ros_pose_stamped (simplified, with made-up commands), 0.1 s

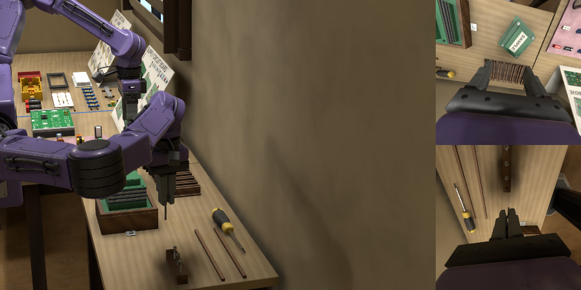R 443 -187 917, 1 0 -100, -98 -17 -1, 8. L 436 225 975, 0 0 -100, 2 100 0, 68. Base. Camera 120 -1618 1591, 28 90 -35, 96 -29 2
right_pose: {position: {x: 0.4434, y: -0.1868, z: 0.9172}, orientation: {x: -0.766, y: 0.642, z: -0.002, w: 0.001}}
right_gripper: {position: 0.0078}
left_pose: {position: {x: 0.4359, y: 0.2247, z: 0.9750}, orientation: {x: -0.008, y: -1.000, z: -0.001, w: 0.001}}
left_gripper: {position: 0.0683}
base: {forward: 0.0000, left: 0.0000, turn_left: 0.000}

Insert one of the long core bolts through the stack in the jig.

right_pose: {position: {x: 0.4369, y: -0.1284, z: 0.9458}, orientation: {x: -0.832, y: 0.555, z: -0.002, w: 0.001}}
right_gripper: {position: 0.0000}
left_pose: {position: {x: 0.4360, y: 0.2253, z: 0.9747}, orientation: {x: -0.008, y: -1.000, z: 0.000, w: 0.001}}
